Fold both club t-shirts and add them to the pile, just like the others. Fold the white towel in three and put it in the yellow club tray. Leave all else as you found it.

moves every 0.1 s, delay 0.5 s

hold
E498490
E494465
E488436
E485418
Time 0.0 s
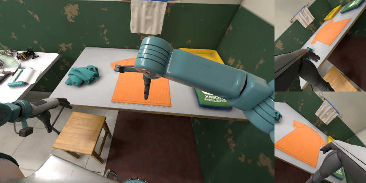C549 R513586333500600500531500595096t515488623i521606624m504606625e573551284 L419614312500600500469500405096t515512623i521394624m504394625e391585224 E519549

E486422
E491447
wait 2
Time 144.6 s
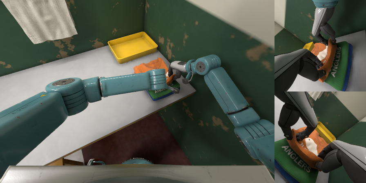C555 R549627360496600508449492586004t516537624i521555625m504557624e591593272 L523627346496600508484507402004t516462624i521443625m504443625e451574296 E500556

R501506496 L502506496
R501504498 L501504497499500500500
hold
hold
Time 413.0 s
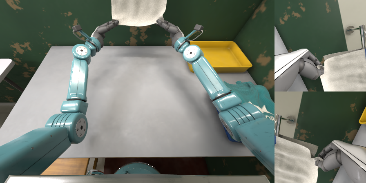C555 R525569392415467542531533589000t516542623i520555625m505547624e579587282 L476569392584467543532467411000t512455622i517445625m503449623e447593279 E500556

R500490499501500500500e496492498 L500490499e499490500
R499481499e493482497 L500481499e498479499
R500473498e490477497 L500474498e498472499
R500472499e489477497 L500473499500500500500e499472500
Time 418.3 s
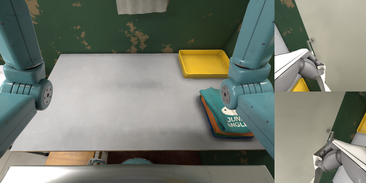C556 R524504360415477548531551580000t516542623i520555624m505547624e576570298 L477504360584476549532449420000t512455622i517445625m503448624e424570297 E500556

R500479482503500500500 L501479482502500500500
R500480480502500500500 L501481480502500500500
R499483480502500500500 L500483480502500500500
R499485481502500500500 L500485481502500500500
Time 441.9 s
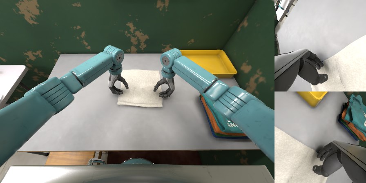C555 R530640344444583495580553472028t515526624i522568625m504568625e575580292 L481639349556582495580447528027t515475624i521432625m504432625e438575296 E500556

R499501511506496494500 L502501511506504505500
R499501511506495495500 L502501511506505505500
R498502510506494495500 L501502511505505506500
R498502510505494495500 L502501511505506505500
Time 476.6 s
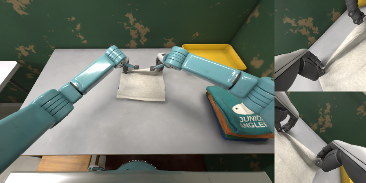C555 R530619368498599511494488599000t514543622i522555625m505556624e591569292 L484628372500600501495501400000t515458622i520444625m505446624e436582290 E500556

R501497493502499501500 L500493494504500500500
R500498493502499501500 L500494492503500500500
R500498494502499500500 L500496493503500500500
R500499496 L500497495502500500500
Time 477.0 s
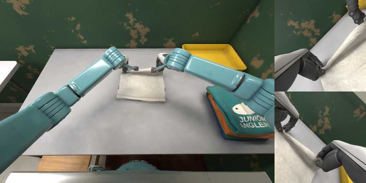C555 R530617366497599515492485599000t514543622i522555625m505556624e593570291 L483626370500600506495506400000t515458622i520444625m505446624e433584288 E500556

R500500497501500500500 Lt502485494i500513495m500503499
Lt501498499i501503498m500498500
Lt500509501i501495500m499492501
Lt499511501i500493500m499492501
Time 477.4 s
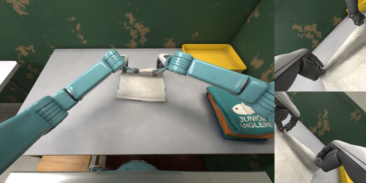C555 R530616363495598518491481598000t514543622i522555625m505556624e596570289 L483623368499599512495512401000t515458623i520444625m505446624e431586286 E500556

Lt499512502i500492501
Lt500505501i500497501
hold
Lt500502500i500498500m500497500
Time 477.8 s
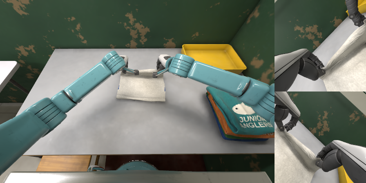C555 R530616362495598520491479597000t514543622i522555625m505556624e597571288 L483622367499599514495513401000t516459623i521444625m505445624e430587285 E500556

Lt500503500i500497500
hold
hold
hold
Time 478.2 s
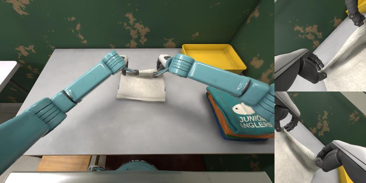C555 R530616362495598520491480597000t514543622i522555625m505556624e597571288 L483622367499599513495513401017t515469624i521437626m504438625e430587285 E500556

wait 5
L500500501499500500500t500501500i500499500m500498500
L500499502498500500500t500502500i500498500m500497500
L501499504497500500500t500503500i500497500m500497500
L501499505496500500500
L501499504496500499500t500504500i500497500m500497500
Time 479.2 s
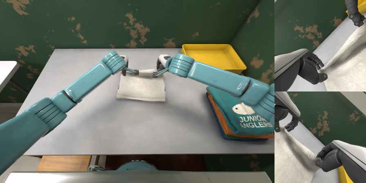C555 R530616362495598520491480597000t514543622i522555625m505556624e597571288 L484622367499599513495513401023t515472624i521434626m504435625e430587285 E500556

L500500503496500499500
L500504503i500498500
L500507503
L500509501
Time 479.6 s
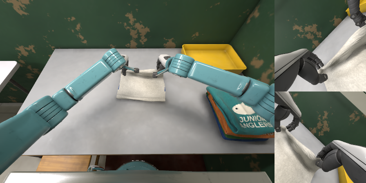C555 R530616362495598520491480597000t514543622i522555625m505556624e597571288 L484622368499600510495510401027t515474624i521432626m504432625e431586286 E500556

L500508500
L500506500
hold
hold
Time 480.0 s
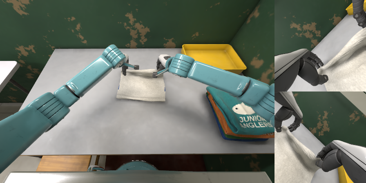C555 R530616362495598520491480597000t514543622i522555625m505556624e597571288 L484623369500600505495505400033t515477624i521429626m504429625e433584288 E500556

Lt501497500i500503500m501503500
Lt501496500m501501500
Lt501490498i500506498m500503499
Lt500499500i500502500m500501500
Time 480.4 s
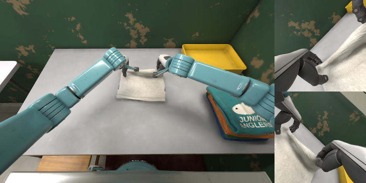C555 R530616362495598520491480597000t514543622i522555625m505556624e597571288 L484626369500600506495506400033t515477624i521429626m504429625e433585288 E500556

Lt500495499i500505499m500503500
L500500499t500502501i500499501m500501501
Lt500499500i500501500
Lt501491498i500506499m500503499
Lt500499500i500501500m500501500
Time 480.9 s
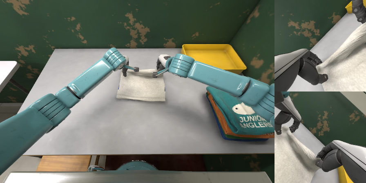C555 R530616362495598520491480597000t514543622i522555625m505556624e597571288 L484626369500600506495506400026t515473624i521433625m504431625e433585288 E500556

Lt500493499i500505499m500504499
Lt499504502i500499501m500501501
Lt500502500m500501500
L500500499t500493498i500505499m500503499
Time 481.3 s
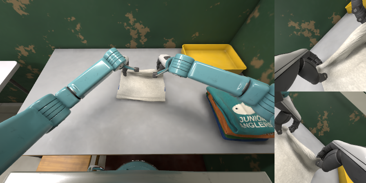C555 R530616362495598520491480597000t514543622i522555625m505556624e597571288 L484626369500600506495506400023t515471624i521435625m504433625e433585288 E500556

Lt500499500i500501500m500501500
Lt500493498i500505498m500503499
Lt501490497i499506498m500504499
Lt500501502i500501501m500504501
Lt500502501i500499501m500500501
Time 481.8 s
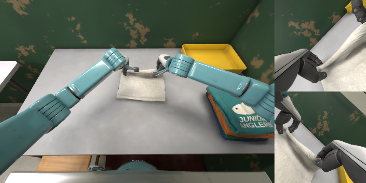C555 R530616362495598520491480597000t514543622i522555625m505556624e597571288 L484626369500600506495506400017t515468624i521438625m504436625e433585287 E500556

Lt501492498i500506498m500503499
Lt502481493i499513495m500507497
Lt502482493
Lt502481492i499513495m500507498
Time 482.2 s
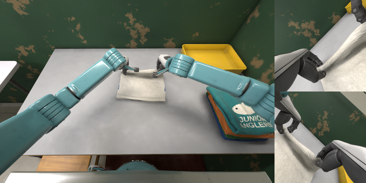C555 R530616362495598520491480597000t514543622i522555625m505556624e597571288 L484626369500600506495506400005t516461622i521443624m504439624e433585287 E500556

Lt502480491i499515494m500506498
hold
Lt502479490i500516493m501506497
Lt503478490
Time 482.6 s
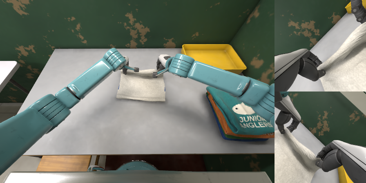C555 R530616362495598520491480597000t514543622i522555625m505556624e597571288 L484626369500600506495506400000t516459623i521445624m504443624e433585287 E500556

hold
hold
hold
hold
hold
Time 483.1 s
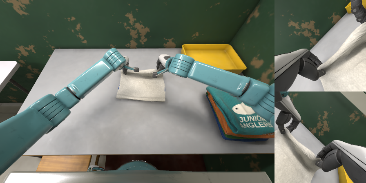C555 R530616362495598520491480597000t514543622i522555625m505556624e597571288 L484626369500600506495506400000t516459623i522445624m504445624e433585287 E500556

R500501504499500500500 L500499500499500500500
R500502507497500500500 L500499501498500500500
R500503511496501499500 L500498502497500500500
R500504514495501499500 L500498503497500500500
R500505515494501499500 L500498504497500501500
R500506514494501499500 L500500504497500501500
R500507513494501499500 L500500504498500500500
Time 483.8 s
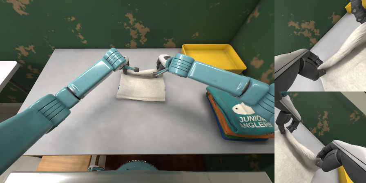C555 R530616362495598520491480598000t514543622i522555625m505556624e596571288 L484626369500600505495505400000t518459623i524445624m505445624e433585288 E500556

R499508512494501499500 L500500505
R499508511494501499500 L500501505
R500510510495501499500 L500502504
R500512508497501499500 L500503504
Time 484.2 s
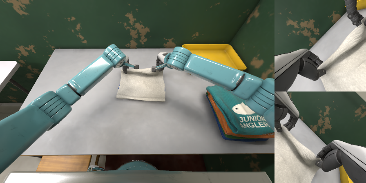C555 R530618367497599512492488599000t514543622i522555625m505556624e592569292 L484625370500600501496501400000t518459623i524445624m505445624e435583289 E500556

R500512507498500499500 L500504505
R500511505 L500504504
R500508503 L500503503
R500505501
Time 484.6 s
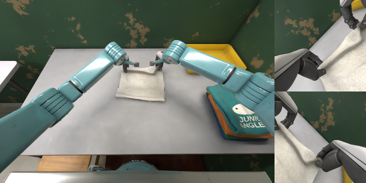C555 R530621372499600503493497600000t514543622i522555625m505556624e585568295 L484625371500600499496499400000t518459623i524445624m505445624e436581291 E500556

hold
hold
hold
R500501500 L500502500
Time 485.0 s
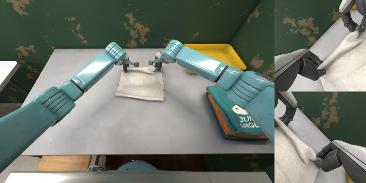C556 R530626375500600499493501600000t514543622i522555625m505556624e580568297 L484627373500600499496499400000t518459623i524445624m505445624e438581291 E500556

R500504500 L500504500
R500505500
R500504500
R500503500 Li496516493
R500503500
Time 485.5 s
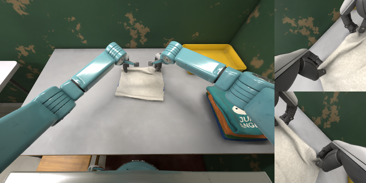C555 R530627375500600499493501600000t514543622i522555625m505556624e580569297 L484627374500600499496499400000t518459623i524445624m505445624e438581292 E500556

Rt503518492i498486494m500493497 L500503500t500484493i497512495m500504499
R501503501t502509497i498492497m500496499 L500502502t500489496i499509497m500502500
R501504502t501496501i498501500m500501500 Lt500490496i499508497m500501500
R500503502t501492502i498504501m500503501 L501500503t499496499i500504499m500499501
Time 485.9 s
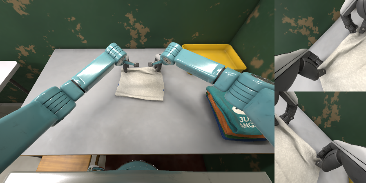C555 R530629376500600499493501600000t514543622i522555625m505556624e579569297 L484628374500600499496499400000t518459623i524445625m505446623e438581292 E500556

R500503502t501489502i499506501m500506501 L501500503t499505501i500497500m499495501
R500503502t501489502i500506501 L500500503t499508501i500495500m499494501
R500503502t502487502i500507500m500505500 L500501503t499510501i500492500m499493500
R501503502t502488502i500506500 L500502503t499508501
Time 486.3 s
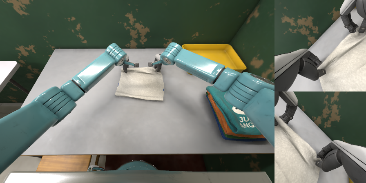C555 R530629376500600499493501600000t514543622i522555625m504556625e579569297 L484628374500600499496499400000t516459623i521445625m505446624e438581292 E500556

R501503502t501487501i500505500m500504500 L500502503t500507500i500495500m500496500
R500504502t501489501i500502500 L500502502t500507501m500497501
R500504502t500489500i500502500m500504500 L500502502t500508500i500496500m500496500
R500503501 L500502502t500508500
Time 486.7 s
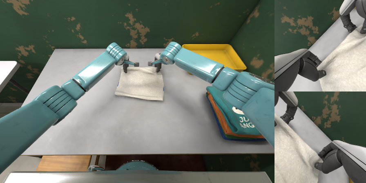C555 R530629377500600499493501600011t515535624i521561626m504561626e578569297 L484628375500600499495499400008t516464624i521442625m504441625e439580292 E500556

R500503501t500491500i500503500m500504500 L500503502t500509501i500496501m500495500
R501503502i500503500 L500502503t501508501
R501503503t500493500i500504500m500504500 Lt501509500i500495500m500495500
R501503503i500504500 L500503502t501508500i500495500
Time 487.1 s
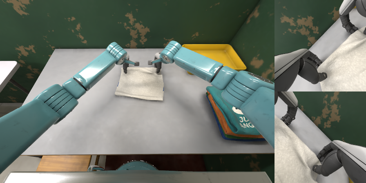C555 R530629378500600499493501600025t515526624i521566625m504565626e577569298 L484629376500600499495499400020t515470624i521435625m504436625e440579293 E500556

R500502502t500494500i500506500m500504500 L500503502t501508500i500493500m500496500
R500502502t500496501i500506500 L500502503i500494500
R500503503t500496501i501508500m500505500 Lt501506500i500492500m501496500
R501502503 L500503502i500493500
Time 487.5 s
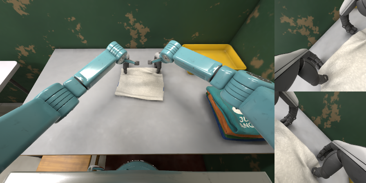C555 R530629379500600499493501600036t516519624i521569625m504569626e576568298 L484628377500600499496499400032t515478624i521432626m504431625e441578293 E500556

R501503502t500497500i500503500m500505500 L500503503t500505500i500493500m500496500
R501503502t500498500m500503500 L500502503i500494500
R501503502t500499500i500499500 L499502502i500496500
R501503502t500501500i500499500 Lt501500500m500498500
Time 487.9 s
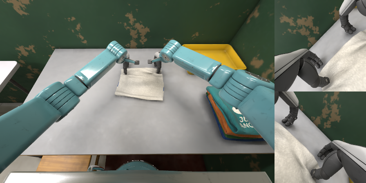C555 R530629380500600499493501600046t515514624i521575625m504573625e575568298 L484629378500600499496499400044t515485624i521425625m504426625e442578294 E500556

Rt500502500 L500503501t500499500i500501500
Rt500504500 Lt500498500
Rt500505500 Lt500497501i500502501
Rt500506500 Lt500496501i500503501
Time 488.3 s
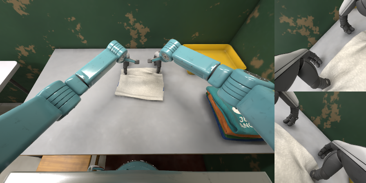C555 R530629381500600499493501600053t515510624i521579625m504578625e574568299 L484629379500600499495499400054t515489624i521418625m504423625e443577294 E500556

Rt500506500 Lt500495501
Rt500506500 Lt500495500i501504499
Lt500495500i501504499
Rt500505499 L499503500t501495500
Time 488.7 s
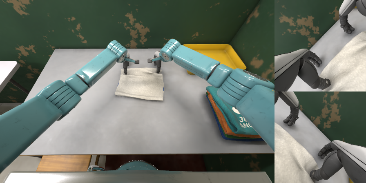C555 R530629381500600499493501600053t515510624i521578625m504578625e574568299 L484629380500600499496499400055t515489624i521418625m504422625e443577295 E500556

Li499500500
Lt501496500i499499500
hold
Rt500501500
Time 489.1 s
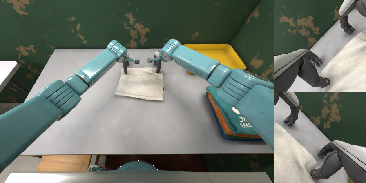C555 R530629381500600498493502600049t515514625i521578625m504578625e574568299 L484629380500600499496499400050t515487625i521421625m504421625e443577295 E500556

R500501501t500500501 L499502501
R500497500 L499498500
R501491499t500499501 L500491499t501498499
R501482497 L500483497t500500499
R500478494500501500500i500499500m500499500 L499479494500501500500i500501500m500502500
R499482488 L499482489500502500500
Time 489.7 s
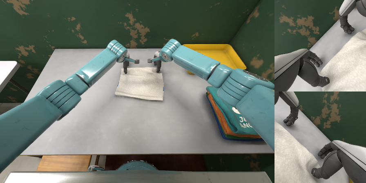C555 R530629381500600499493501600046t515518624i521578625m504578625e574568299 L484628379500600499495499400047t515484625i521422625m504421625e443577295 E500556

R498488481500502500500t500501500 L499487484500503500500i500502500m500503500
R497491473500502500500t501506499i500497500m500499500 L498491478500504500500t500496500i500502500m500501500
R496492468500502500500t500502500m500497500 L497492473500504500500t500500501i500500501
R496494465500502500500t500504500m500498500e518503492 L496494470499504500500t500499500i500501500
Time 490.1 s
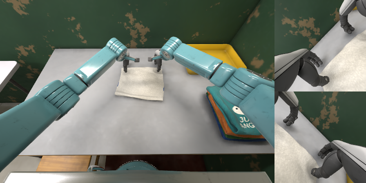C555 R530623380500600499494501600047t515517625i521578625m504578625e577566299 L484623378500600499495499400046t516482624i521422625m504421625e440577294 E500556

R495496464500502500500t500499500m500499500e516503492 L496495469499504500500t500495500i500504500m500503500
R496498465499502500500m500499500e513505492 L496497470500504500500t500499500i500503500m500502500
R496500465499502500500t500499500i500499500m500498500e510506492 L497500471500504500500t500496500i500503500m500501500
R495501465500503500500e508506492 L497502472499504500500t499501500i501500500m500501500
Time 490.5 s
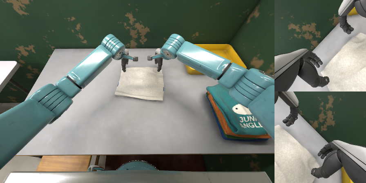C556 R529618372500600499496501600044t515518625i521577625m504577625e583567297 L483618372500600500491499400044t515482624i521423625m504424625e435580292 E500556

R495502464m499500500 L497502471499503500500
R495504464499502499500t500505500i500497500m500499500 L497503470499503500500i500501500
R495506465499502499500t500501500i500499500 L498505471500504500500i500501500m500499500
R495506469500502500500 L498506474500504500500t500495500i499503500m500501500e485505488
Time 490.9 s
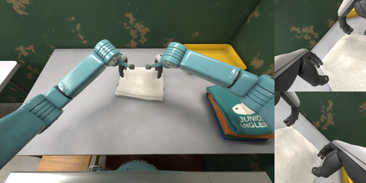C555 R527616357500600500499500600040t515520624i521575625m504575625e590569293 L482616359500600500485500401038t516479624i521426625m504426625e426585286 E500556

R497508474500502500500t500499500 L498508478499504500500t501500500i500501500m500499500
R498512481 L499512484499503500500i500499500m500501500
R499514489499501500500 L500514490t500502500i500499500
R500514495 L500514495
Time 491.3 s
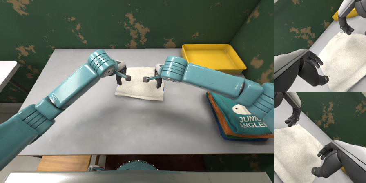C555 R525617342500600500503500600039t515520624i521573625m504574625e593572289 L481617346500600500480500402038t515479624i521426625m504426625e420589280 E500556

R500511497 L500511498
R500506499
R500502500
L500500500
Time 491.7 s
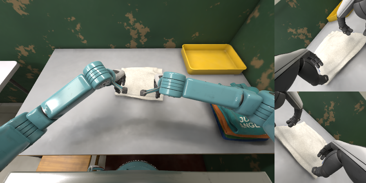C555 R524621330500600501505499600037t515521624i521573625m504573625e594577285 L480621336500600500475500403037t516479624i521428625m504426625e414592273 E500556

hold
R500501500501500500500 L500501500501501500500
R500504500503500500500 L500505500503501499500
R500508499504500499500 L500508499506500498500
